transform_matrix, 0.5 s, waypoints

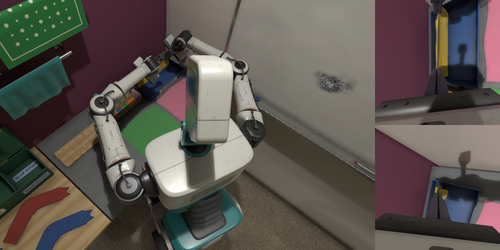R 743 -203 837, 52 13 -84, -75 -40 -53, 2. L 663 -20 838, 57 3 -82, -72 -47 -51, 2. Base. Camera -209 239 1799, 44 -30 -85, -46 -89 8
right matrix: 0.406 -0.749 0.524 0.743 -0.907 -0.399 0.132 -0.203 0.110 -0.529 -0.842 0.837; gripper: 0.002
left matrix: 0.400 -0.716 0.572 0.663 -0.881 -0.472 0.025 -0.020 0.252 -0.514 -0.820 0.838; gripper: 0.002
base: 0.000 0.000 0.000

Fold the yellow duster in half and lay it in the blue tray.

right matrix: 0.404 -0.801 0.442 0.723 -0.910 -0.403 0.101 -0.211 0.098 -0.443 -0.891 0.814; gripper: 0.000
left matrix: 0.402 -0.778 0.483 0.642 -0.885 -0.465 -0.011 -0.029 0.233 -0.423 -0.875 0.814; gripper: 0.000
